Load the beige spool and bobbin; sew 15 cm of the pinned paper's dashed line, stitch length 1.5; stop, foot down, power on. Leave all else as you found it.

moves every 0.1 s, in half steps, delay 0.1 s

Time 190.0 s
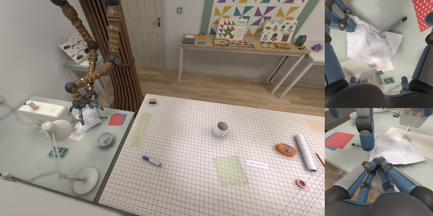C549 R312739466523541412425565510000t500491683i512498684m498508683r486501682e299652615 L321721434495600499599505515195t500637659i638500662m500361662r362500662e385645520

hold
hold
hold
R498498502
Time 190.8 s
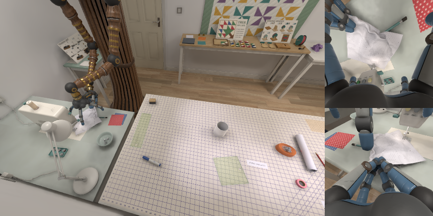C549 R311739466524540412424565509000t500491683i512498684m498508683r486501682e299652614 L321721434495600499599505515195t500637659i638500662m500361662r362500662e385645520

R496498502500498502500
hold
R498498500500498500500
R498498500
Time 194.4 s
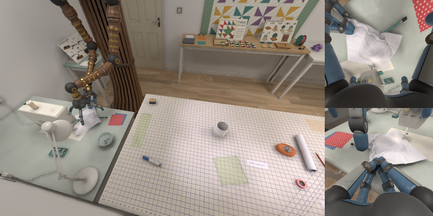C549 R309739465526540412424565507000t500491683i512498684m498508683r486501682e298653613 L321721434495600499599505515195t500637659i638500662m500361662r362500662e385645520

hold
hold
hold
R500498500
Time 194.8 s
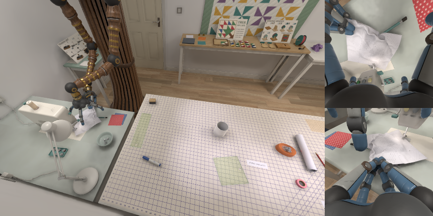C549 R309739465526540412424565507000t500491683i512498684m498508683r486501682e298653613 L321721434495600499599505515195t500637659i638500662m500361662r362500662e385645520

hold
hold
hold
hold
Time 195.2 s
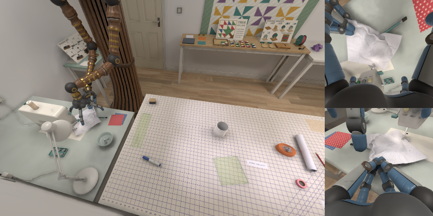C549 R309739464526540412424565507000t500491683i512498684m498508683r486501682e298653613 L321721434495600499599505515195t500637659i638500662m500361662r362500662e385645520

hold
hold
hold
hold
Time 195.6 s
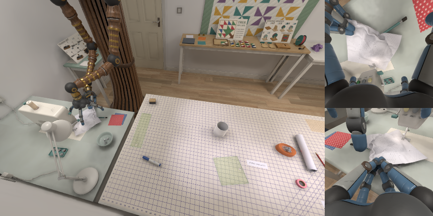C549 R309739464526540412424565507000t500491683i512498684m498508683r486501682e298653613 L321721434495600499599505515195t500637659i638500662m500361662r362500662e385645520

hold
R500500502
R500500500
R500498500
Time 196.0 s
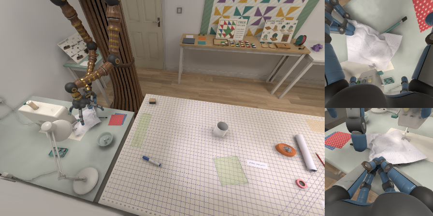C549 R309739464526540412424565507000t500491683i512498684m498508683r486501682e298653613 L321721434495600499599505515195t500637659i638500662m500361662r362500662e385645520

R500498500
R500498500
hold
R500498500
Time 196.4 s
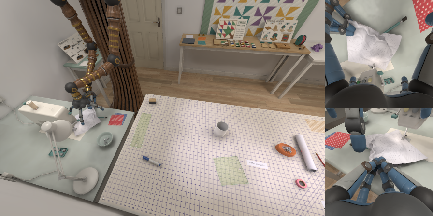C549 R309739464526540412424565507000t500491683i512498684m498508683r486501682e297653613 L321721434495600499599505515195t500637659i638500662m500361662r362500662e385645520

R500500498
hold
hold
hold
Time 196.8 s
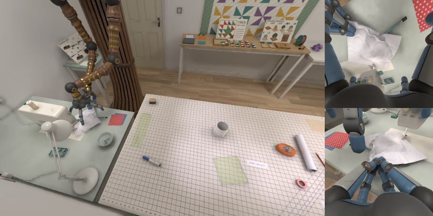C549 R309739463526540412424565507000t500491683i512498684m498508683r486501682e297653612 L321721434495600499599505515195t500637659i638500662m500361662r362500662e385645520

hold
hold
hold
hold
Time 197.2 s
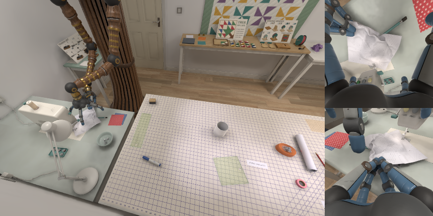C549 R309739463526540412424565507000t500491683i512498684m498508683r486501682e297653612 L321721434495600499599505515195t500637659i638500662m500361662r362500662e385645520

hold
R500498502
hold
R500498500
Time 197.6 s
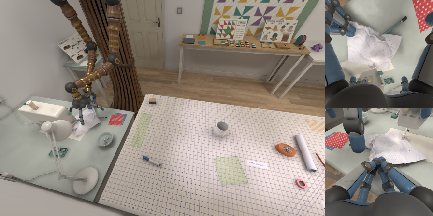C549 R309739463526540412424565507000t500491683i512498684m498508683r486501682e297653612 L321721434495600499599505515195t500637659i638500662m500361662r362500662e385645520

R500498500500498500500
hold
R498500502
hold
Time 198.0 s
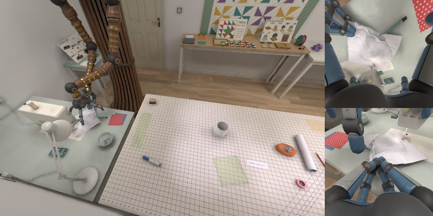C549 R308739463526540412424565507000t500491683i512498684m498508683r486501682e297653612 L321721434495600499599505515195t500637659i638500662m500361662r362500662e385645520

R500498500
R500498500
hold
hold
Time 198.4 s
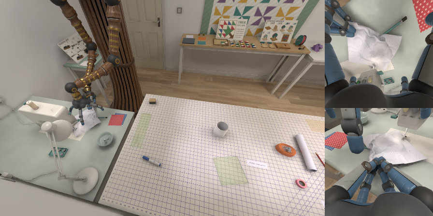C549 R308739463527540412424565507000t500491683i512498684m498508683r486501682e297653612 L321721434495600499599505515195t500637659i638500662m500361662r362500662e385645520

hold
hold
hold
hold
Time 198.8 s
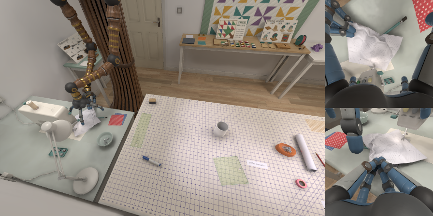C549 R308739463526540412424565507000t500491683i512498684m498508683r486501682e297653612 L321721434495600499599505515195t500637659i638500662m500361662r362500662e385645520

hold
hold
R500498500
hold
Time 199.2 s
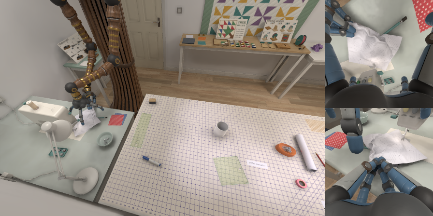C549 R308739463526540412424565507000t500491683i512498684m498508683r486501682e297653612 L321721434495600499599505515195t500637659i638500662m500361662r362500662e385645520

hold
R502500500
hold
R500498500
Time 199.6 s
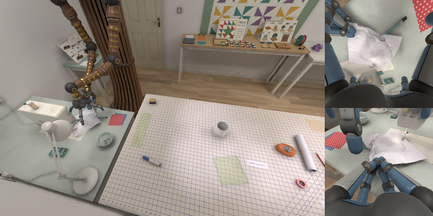C549 R308739462527540412424565507000t500491683i512498684m498508683r486501682e297653611 L321721434495600499599505515195t500637659i638500662m500361662r362500662e385645520

R500498500
hold
R502498500
hold
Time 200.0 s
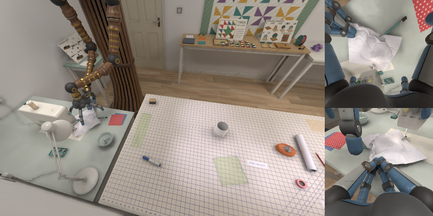C549 R308739462527540412424565507000t500491683i512498684m498508683r486501682e297653611 L321721434495600499599505515195t500637659i638500662m500361662r362500662e385645520

R500500500
R500500500
hold
hold
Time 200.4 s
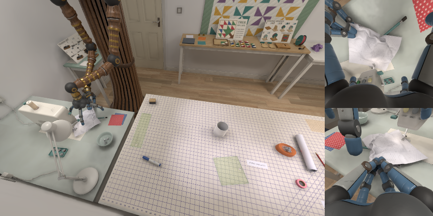C549 R308739462527540412424565507000t500491683i512498684m498508683r486501682e296653610 L321721434495600499599505515195t500637659i638500662m500361662r362500662e385645520

hold
hold
hold
hold
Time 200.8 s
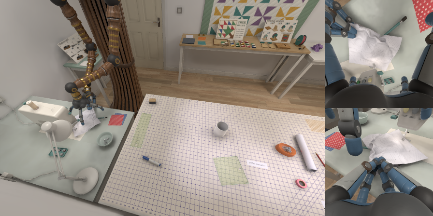C549 R308739462526540412424565507000t500491683i512498684m498508683r486501682e296653611 L321721434495600499599505515195t500637659i638500662m500361662r362500662e385645520

hold
hold
hold
R500498500
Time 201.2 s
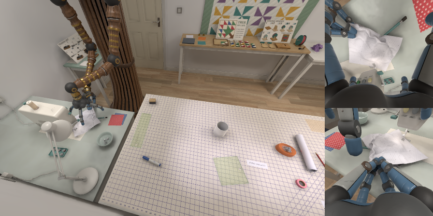C549 R308739462526540412424565507000t500491683i512498684m498508683r486501682e296653610 L321721434495600499599505515195t500637659i638500662m500361662r362500662e385645520

hold
hold
hold
hold
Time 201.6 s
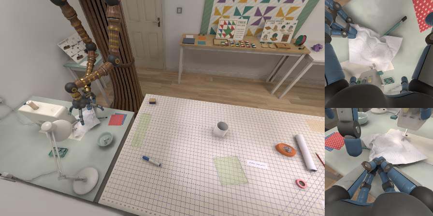C549 R308739461527540412424565507000t500491683i512498684m498508683r486501682e296653610 L321721434495600499599505515195t500637659i638500662m500361662r362500662e385645520

R500500500
hold
hold
R500498502
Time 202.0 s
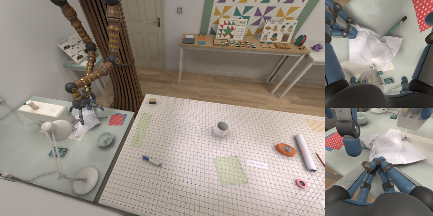C549 R308739461527540412424565507000t500491683i512498684m498508683r486501682e296653610 L321721434495600499599505515195t500637659i638500662m500361662r362500662e385645520

hold
hold
hold
hold
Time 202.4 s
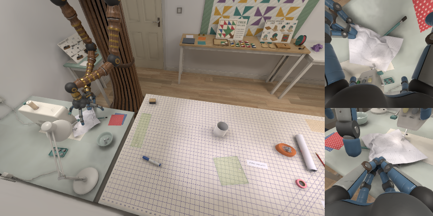C549 R308739461526540412424565507000t500491683i512498684m498508683r486501682e296653610 L321721434495600499599505515195t500637659i638500662m500361662r362500662e385645520

hold
hold
hold
hold
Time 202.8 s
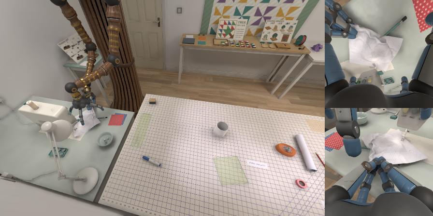C549 R308739461526540412424565507000t500491683i512498684m498508683r486501682e296653610 L321721434495600499599505515195t500637659i638500662m500361662r362500662e385645520

R502498500
R502498500500502500500
R502500500
hold
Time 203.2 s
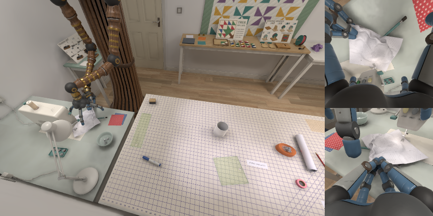C549 R308739461526540412424565507000t500491683i512498684m498508683r486501682e296654610 L321721434495600499599505515195t500637659i638500662m500361662r362500662e385645520

R502498500
R502498500
R502498500
R502498500
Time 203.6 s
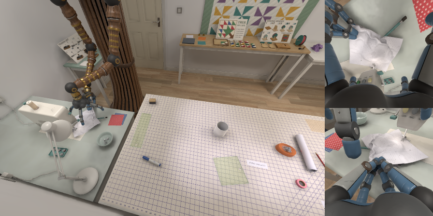C549 R308739460526540412424565508000t500491683i512498684m498508683r486501682e296654610 L321721434495600499599505515195t500637659i638500662m500361662r362500662e385645520

R502498500
R502500500
hold
hold
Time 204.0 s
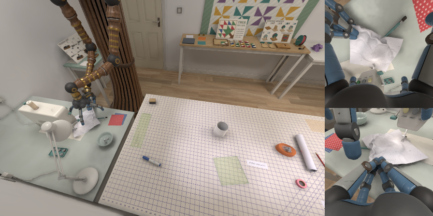C549 R309739460526541412424565508000t500491683i512498684m498508683r486501682e296654609 L321721434495600499599505515195t500637659i638500662m500361662r362500662e385645520

hold
hold
hold
hold
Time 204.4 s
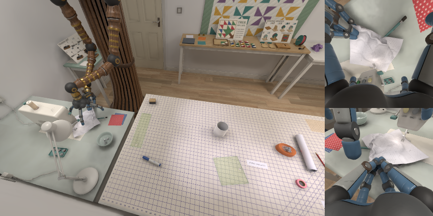C549 R309739460526540412424565508000t500491683i512498684m498508683r486501682e296654609 L321721434495600499599505515195t500637659i638500662m500361662r362500662e385645520

hold
hold
R502498502500502500500
hold
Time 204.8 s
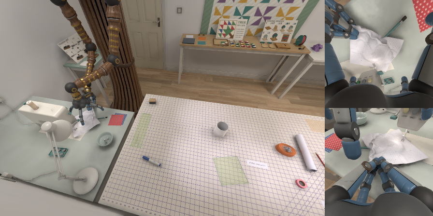C549 R309739460526540412424565508000t500491683i512498684m498508683r486501682e296654609 L321721434495600499599505515195t500637659i638500662m500361662r362500662e385645520

hold
R500498502
hold
R500500500
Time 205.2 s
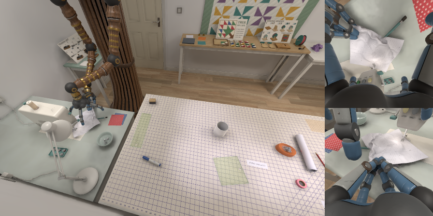C549 R309739460525541412424565508000t500491683i512498684m498508683r486501682e296654609 L321721434495600499599505515195t500637659i638500662m500361662r362500662e385645520

hold
hold
R502498502
hold
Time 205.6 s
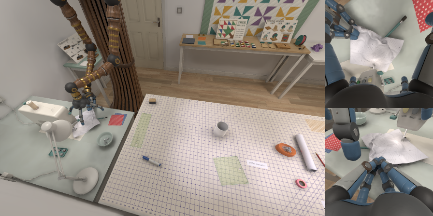C549 R309739459525541412424565508000t500491683i512498684m498508683r486501682e296654609 L321721434495600499599505515195t500637659i638500662m500361662r362500662e385645520

hold
hold
hold
R500498502
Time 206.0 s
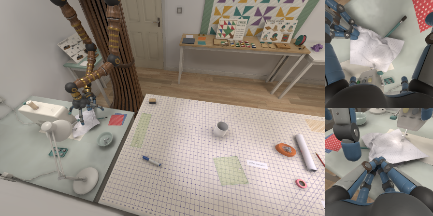C549 R309739459525541412424565508000t500491683i512498684m498508683r486501682e296654609 L321721434495600499599505515195t500637659i638500662m500361662r362500662e385645520

hold
hold
hold
R500500502
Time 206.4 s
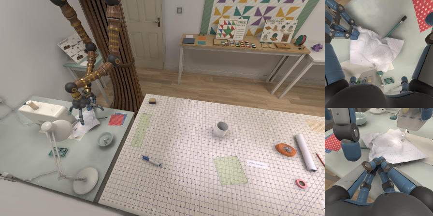C549 R309739459525541412424565508000t500491683i512498684m498508683r486501682e296654609 L321721434495600499599505515195t500637659i638500662m500361662r362500662e385645520

R500500502
hold
R498498502500498500500
hold
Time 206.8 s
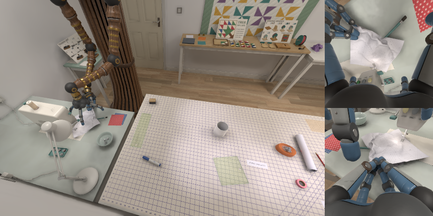C549 R309739459525541412424565508000t500491683i512498684m498508683r486501682e296654609 L321721434495600499599505515195t500637659i638500662m500361662r362500662e385645520

R498498500
hold
hold
R500500502
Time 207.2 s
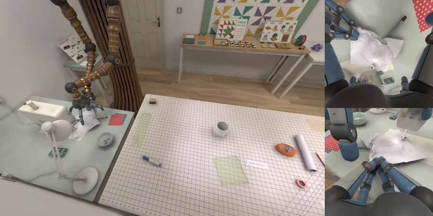C549 R308739459526541412424565508000t500491683i512498684m498508683r486501682e296654608 L321721434495600499599505515195t500637659i638500662m500361662r362500662e385645520

hold
hold
R500498502
hold
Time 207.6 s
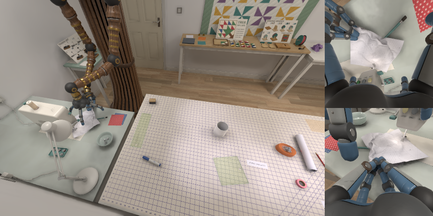C549 R308739459526541412424565508000t500491683i512498684m498508683r486501682e296654608 L321721434495600499599505515195t500637659i638500662m500361662r362500662e385645520

hold
hold
hold
hold
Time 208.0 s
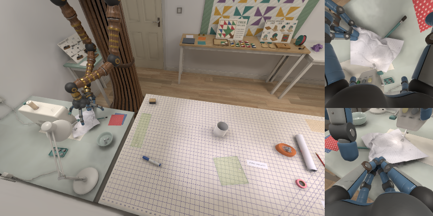C549 R308739459526541412424565508000t500491683i512498684m498508683r486501682e296654608 L321721434495600499599505515195t500637659i638500662m500361662r362500662e385645520

hold
hold
hold
R500500500
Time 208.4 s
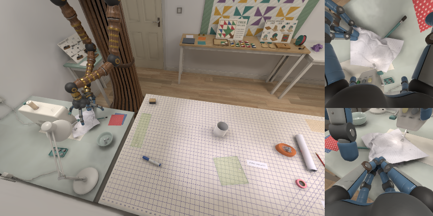C549 R308739459526541412424565508000t500491683i512498684m498508683r486501682e296654608 L321721434495600499599505515195t500637659i638500662m500361662r362500662e385645520

hold
hold
hold
R502498500
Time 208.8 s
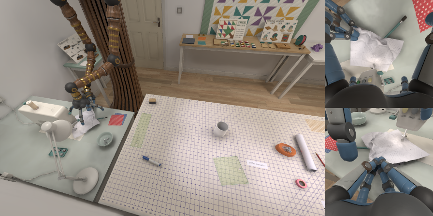C549 R308739459526541412424565508000t500491683i512498684m498508683r486501682e296654608 L321721434495600499599505515195t500637659i638500662m500361662r362500662e385645520

hold
R500500500
hold
R500498500
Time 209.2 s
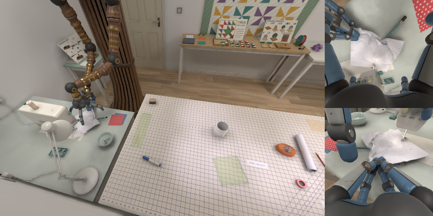C549 R308739458526541412424565508000t500491683i512498684m498508683r486501682e295654608 L321721434495600499599505515195t500637659i638500662m500361662r362500662e385645520

hold
hold
hold
hold
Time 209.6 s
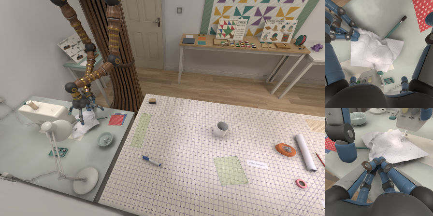C549 R308739458526541412424565508000t500491683i512498684m498508683r486501682e295654607 L321721434495600499599505515195t500637659i638500662m500361662r362500662e385645520

hold
hold
hold
hold
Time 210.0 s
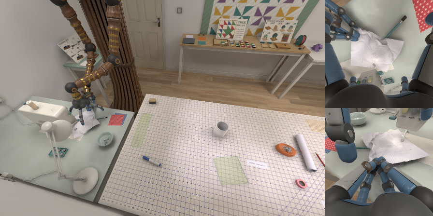C549 R308739458526541412424565508000t500491683i512498684m498508683r486501682e295654607 L321721434495600499599505515195t500637659i638500662m500361662r362500662e385645520

hold
hold
R500500502
R500500500
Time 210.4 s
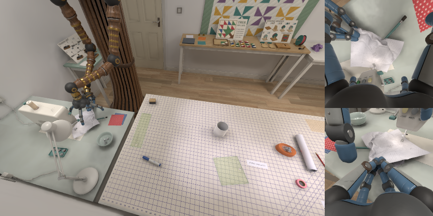C549 R308739458526541412424565508000t500491683i512498684m498508683r486501682e295654607 L321721434495600499599505515195t500637659i638500662m500361662r362500662e385645520

hold
hold
R500498502
hold
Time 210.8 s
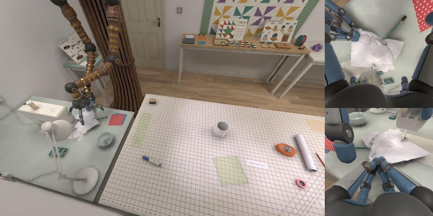C549 R308740458526541412424565508000t500491683i512498684m498508683r486501682e295654607 L321721434495600499599505515195t500637659i638500662m500361662r362500662e385645520

hold
hold
R500500502
hold
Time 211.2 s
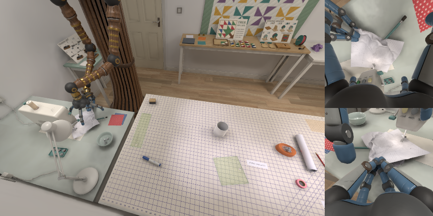C549 R308740458526541412424565508000t500491683i512498684m498508683r486501682e295654607 L321721434495600499599505515195t500637659i638500662m500361662r362500662e385645520

hold
hold
hold
hold
